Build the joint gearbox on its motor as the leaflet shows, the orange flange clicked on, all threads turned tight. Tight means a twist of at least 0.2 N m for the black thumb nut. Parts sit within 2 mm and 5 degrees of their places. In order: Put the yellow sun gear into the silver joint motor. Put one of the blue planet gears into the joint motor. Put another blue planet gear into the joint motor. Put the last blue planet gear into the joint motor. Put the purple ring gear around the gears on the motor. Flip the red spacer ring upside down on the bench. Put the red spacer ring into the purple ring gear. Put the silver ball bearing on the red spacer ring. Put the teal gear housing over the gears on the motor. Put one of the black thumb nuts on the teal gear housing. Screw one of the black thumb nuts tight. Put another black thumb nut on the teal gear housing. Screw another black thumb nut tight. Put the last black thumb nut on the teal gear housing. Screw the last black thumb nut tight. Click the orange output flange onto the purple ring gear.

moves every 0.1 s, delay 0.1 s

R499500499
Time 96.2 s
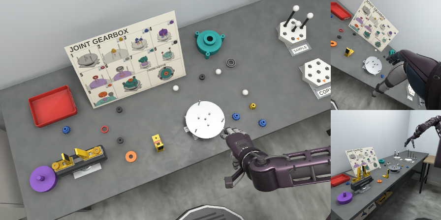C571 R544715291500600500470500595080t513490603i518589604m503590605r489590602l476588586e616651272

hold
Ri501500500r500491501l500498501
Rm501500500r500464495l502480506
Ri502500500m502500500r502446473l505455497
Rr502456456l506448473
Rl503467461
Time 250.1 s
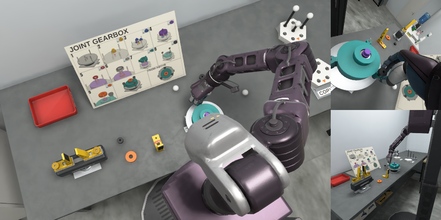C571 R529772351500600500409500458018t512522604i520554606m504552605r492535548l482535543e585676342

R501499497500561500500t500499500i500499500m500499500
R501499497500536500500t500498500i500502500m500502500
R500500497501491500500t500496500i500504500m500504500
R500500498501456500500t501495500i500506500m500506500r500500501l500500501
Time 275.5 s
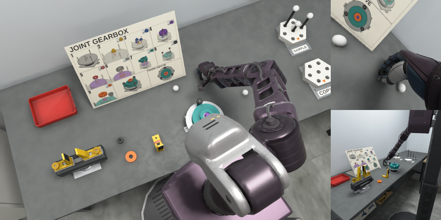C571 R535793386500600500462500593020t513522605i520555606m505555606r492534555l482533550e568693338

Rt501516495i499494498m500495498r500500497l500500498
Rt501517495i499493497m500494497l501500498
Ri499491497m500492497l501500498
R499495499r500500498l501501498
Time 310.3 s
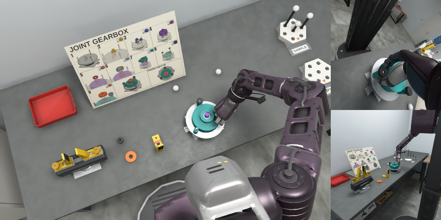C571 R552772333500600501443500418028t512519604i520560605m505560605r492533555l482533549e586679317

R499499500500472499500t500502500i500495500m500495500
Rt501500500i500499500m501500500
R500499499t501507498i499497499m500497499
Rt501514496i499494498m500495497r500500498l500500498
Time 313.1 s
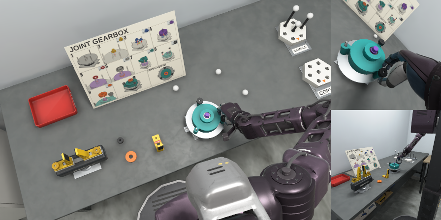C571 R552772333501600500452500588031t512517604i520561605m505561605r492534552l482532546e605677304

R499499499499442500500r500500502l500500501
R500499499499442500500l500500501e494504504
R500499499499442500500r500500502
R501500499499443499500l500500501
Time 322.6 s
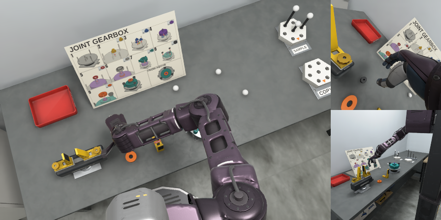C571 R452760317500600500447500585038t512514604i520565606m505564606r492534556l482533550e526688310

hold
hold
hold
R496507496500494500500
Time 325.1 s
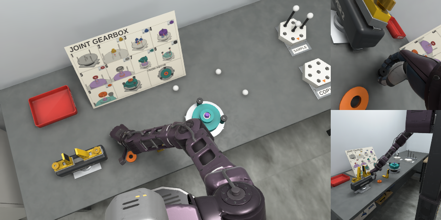C571 R451793315500600500421501561025t513519605i520558606m505557606r492534556l482533550e517701296

Rt500499500i500493500
Rt500505499i499497499m500498499
Rt501512497i499496498m500496498r500500498l500501499
Rt502518495i498495497m499495497l500500498
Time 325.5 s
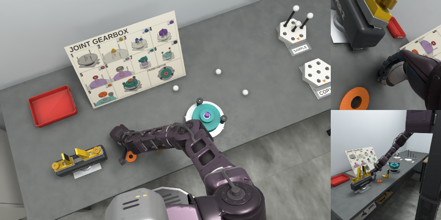C571 R451793315500600500421500561021t512519605i521553606m506553606r492534556l482533550e516701296

R500500500i499493497m499494497r500500497l501500498
Rt502516496i499491498m500492497l501500498
R499494500m500492497r500500498l501500498
R499484499r500500498l500500498e508490514
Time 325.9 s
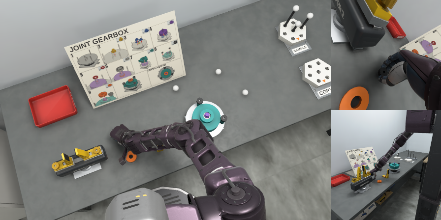C571 R451793315500600500421501561018t513522604i520554605m505553605r492534553l483533548e517702296

R500472499500492500500e512479525
R501463500500476500500r500500498l500500498e513464536
R506457501500463500500e512452541
R512452501500457500500r500500498l500501498
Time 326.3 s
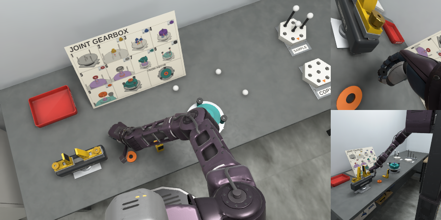C571 R451784315500600500413500550018t513522604i521553606m505553605r492534551l482533546e521694305

R521450501500455500500
R531454502499455500500
R541460503499454499500m500493497r499501499l500501499
R548469503499454499500e506455513
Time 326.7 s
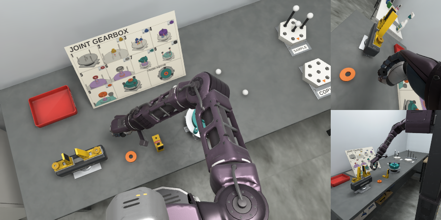C571 R459765316499600501400499492018t513522604i521553606m505553605r492534549l482534544e523669319

R553478503499454499500e514473507
R556486503499454498500e520486503
R557491504500454498500r500501499e522497501
R557496504500454499500e524506499
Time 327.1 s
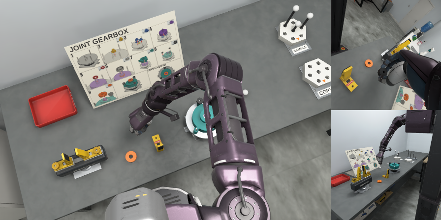C571 R479755318499600500424499435018t513522604i521553606m505553605r491534548l482535543e529656323

R558499504500454499500e526511497
R558500504500454498500e526513495
R558501505500454498500e524513494
R557503505500454498500e523513493
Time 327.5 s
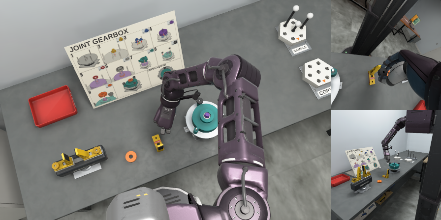C571 R502754320499600500477500403018t513522604i521553606m505553605r491535547l482535543e540659322

R551509504500454499500
R542515503500454499500
R528520501500461499500
R514523500500471499500
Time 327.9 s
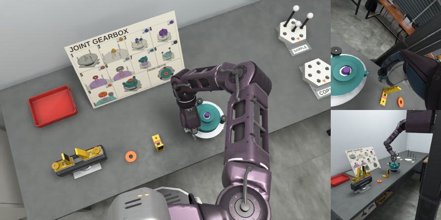C571 R522758322499600500539500408018t513522604i521553606m505553605r491535547l482535543e545663320

R504519499501483499500
hold
R500502499
hold
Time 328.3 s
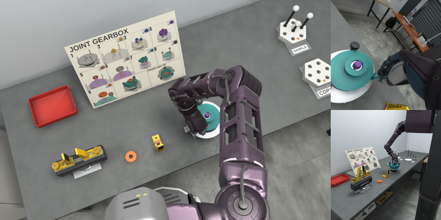C571 R526765323500600500563500422018t513522604i521553606m505553605r491535547l482535543e541667320

hold
R499504498
R499508497
R499509497
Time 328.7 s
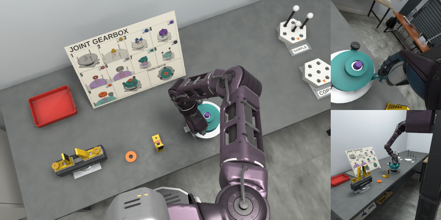C571 R526765323500600500563500422018t513522604i521553606m505553605r491535547l482535543e541668320

R499507498
R499505499i498491497m500494498r500501499
R499503500
R499501499
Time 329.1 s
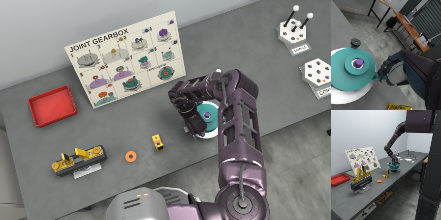C571 R526769322500600500562500422018t513522604i521553606m505553605r491535547l482535543e540671319

hold
R499500498
R500500498
hold
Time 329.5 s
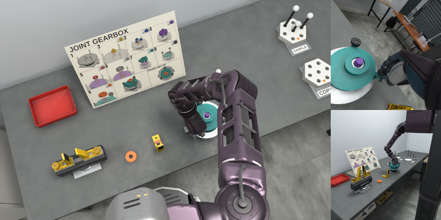C571 R526769322500600500562500422018t512522604i521553606m506553605r492536547l482535543e540671319

R501500499
hold
R500501500
R499502500
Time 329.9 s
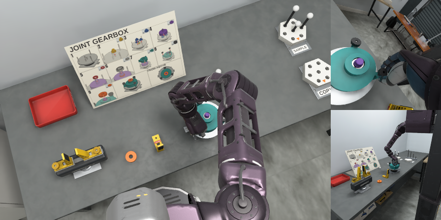C571 R526769322500600500563500422018t512522604i521553606m506553605r492536547l482535543e540671319

R499504499
hold
hold
hold
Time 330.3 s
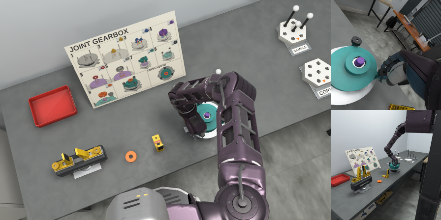C571 R526771322500600500562500422018t512522604i521553606m506553605r492536547l482535543e539672318

R499501499
R499502499
R499502499
R499502500500504500500
R500501500500523500500t504516496i498491497
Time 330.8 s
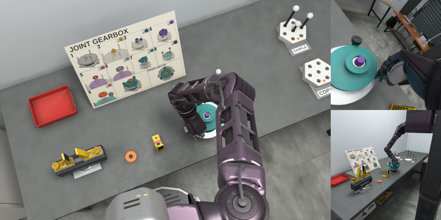C571 R526771322500600500562500422018t512522604i521553606m506553606r492536547l482535543e539673318

R500501500500544500500
R500501500500557500500
R500501500500561500500
R500501500500562500500
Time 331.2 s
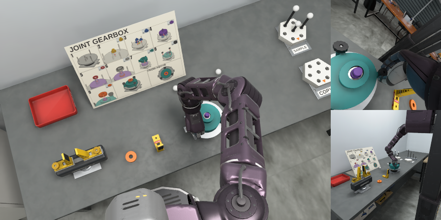C571 R526771322500600500518500402018t512522604i520553606m506553606r492536547l482535543e545675316

R500501500500562500500
R500501500500562500500e543495484
R501501499501561500500
R501501499501561500500
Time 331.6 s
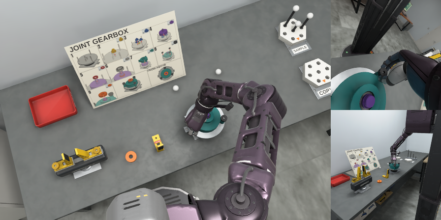C571 R526772322500600500438500421018t513522605i520553606m506553605r492536547l482535543e561675311

R501501499500562501500
R501501499500562501500
R501501499500561500500t503512497i499493498m499495498
R500501498500561500500t501504499i499498499m500498499
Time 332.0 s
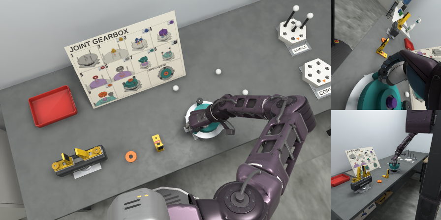C571 R526772323500600500400500493018t512522605i520553606m506553605r492536547l482535543e576673303

R501500498500557500500t500499500i500501500m500501500
R501500498500538500500t500497500i500503500m501503500
R501500498500517500500t501495500i500505500m500505500
Rt501495500i499507500m500506500r500499503l500500502
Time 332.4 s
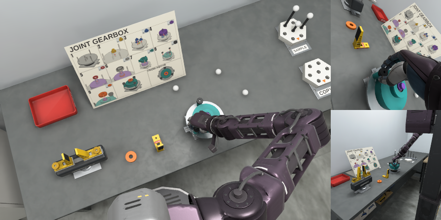C571 R526772322500600500420500560022t512521604i521555606m506556606r492536547l482535543e583675295

R500500500t500498500i499507499m499506499l500499503
Ri500503500m500503500r500498506l500498505
Ri500499500m500500499r500500504l500499503
Ri500498500m500499500r500500503l500500503
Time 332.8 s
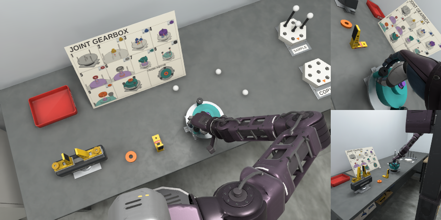C571 R526772322500600500422500563033t513517604i520563605m505563605r492535550l482534546e583675295

R497499500r500500502
Rm500499500
Rr500500502l501500501
Rr500500501
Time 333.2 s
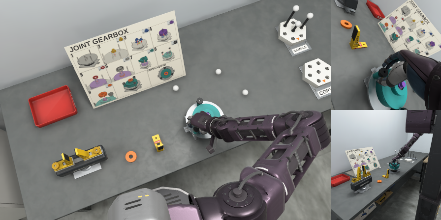C571 R526772322500600500422500563031t512517604i520560605m505561605r492534554l482533549e583675295

hold
Rr500499501l500499501
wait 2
R499499500500488500500
R499499500500466500500
R499499500500447500500
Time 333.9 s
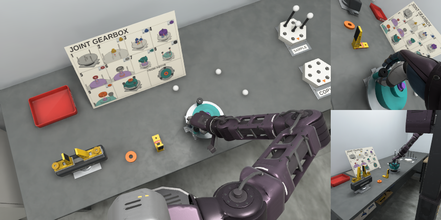C571 R526771322500600500416500554031t512517604i520560605m505561605r492533556l482532550e583675295

R499499500500440500500
R499500500500440500500
R500500500500440499500
R500499499500439499500
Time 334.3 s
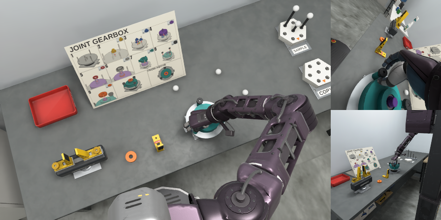C571 R526772323499600501403499477031t512517604i520560605m506561605r492533556l482532550e575672304

R499499499500439499500
R498499499499440499500
R499500499499439499500
R499500499500440499500
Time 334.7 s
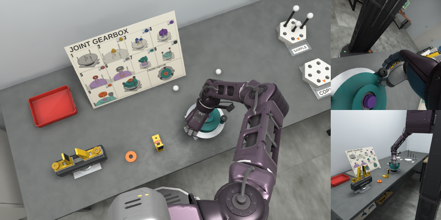C571 R526771323499600500453500412031t512517604i520560605m506561605r492533556l482532550e559675312

R499500499500440499500
R499499499500439499500
R499499499500439499500
R499500499500439499500e476494505
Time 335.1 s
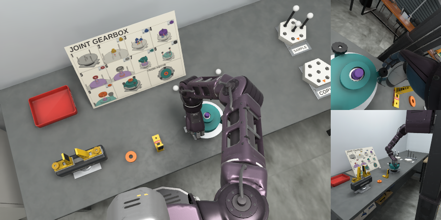C571 R526771323500600500533500406031t512517604i520560605m506561605r492533556l482532550e544675316

R499500499500439500500
R499500498500439500500e489494503
R499499498501439500500
R498500498501439500500e497496502
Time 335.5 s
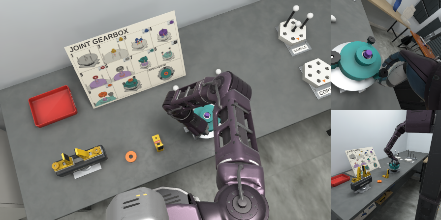C571 R526771323500600500593500462031t512517604i520560605m506561605r492533556l482532550e537672318

R498500499500440500500e500497501
R499500498500441499500t500505500i500496500m500496500e505499500
R499499498500440500500e515499499
R499500498500453500500t500505500i500496500m500496500e520503497
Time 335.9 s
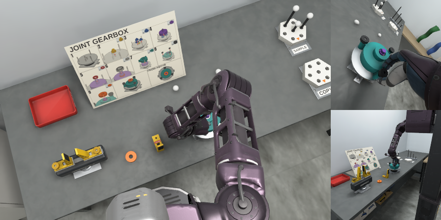C571 R526771323500600500590500544027t512519605i520559605m506559605r492533556l482532550e536671319

R499500498501475500500t500505500i500496500m500495500
Rt500499500i500496500
Ri500498500m500498500
Rt500508498i500498499m500498499r500500499l500501499
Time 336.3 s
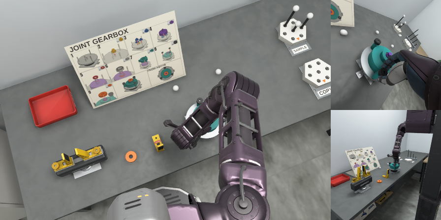C571 R526771323500600500571500571022t513521605i520555606m506555605r492533556l482532550e541671318

R499500499500504500500t501516496i499495498m499495498r500500498l501500498
R499500499500523500500t501520494i499492498m499493497r500500497
R500500500500545500500i499492498m500492497l501500498
R500500500500558500500i499492498m500491497r500500497l501500498
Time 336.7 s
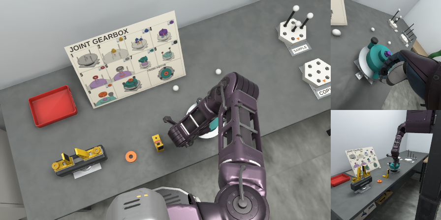C571 R526771323500600500583500555019t513523604i520555605m505555605r492533554l483533548e541672318

R500500499500560500500e500508496
R500499499500561500500t503518495r500500498l500500498e497504498
R499499499500560500500r500500498l500500498
R499500498500559500500e503503498
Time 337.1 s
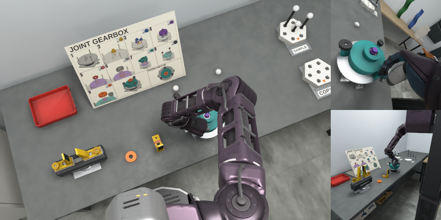C571 R526771323500600500597500474018t512523604i520554605m505555605r492533551l483533546e540675317

R499500498500559501500m499490496r500500498l500500498
R499500499500560501500
R499500499500561500500
R499500499500559500500
